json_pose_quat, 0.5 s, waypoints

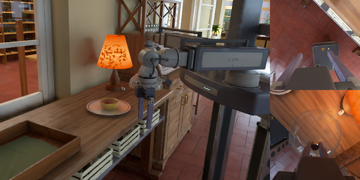R 150 -652 192, 0 0 -100, 0 -100 0, 23. L 469 169 193, 0 0 -100, 0 -100 0, 80. Camera 796 990 586, -31 -90 -30, -95 31 5
{"right": {"position": [0.150, -0.652, 0.192], "rotation": [0.000, -1.000, 0.000, -0.001], "gripper": 0.023}, "left": {"position": [0.469, 0.169, 0.193], "rotation": [0.001, -1.000, 0.000, 0.000], "gripper": 0.080}}

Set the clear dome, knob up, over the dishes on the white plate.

{"right": {"position": [0.313, -0.541, 0.194], "gripper": 0.000}, "left": {"position": [0.469, 0.170, 0.193], "rotation": [0.000, -1.000, 0.000, 0.000]}}
